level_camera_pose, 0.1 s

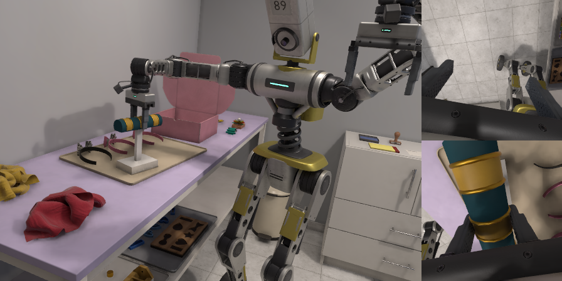R -237 321 1198, 0 100 0, -78 0 63, 49. L 356 57 701, 0 100 0, -74 0 67, 110. Base. Camera 498, 3 29 96, 100 -9 0
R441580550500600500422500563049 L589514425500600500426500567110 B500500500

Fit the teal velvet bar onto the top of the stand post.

R441580550500600500422500563072
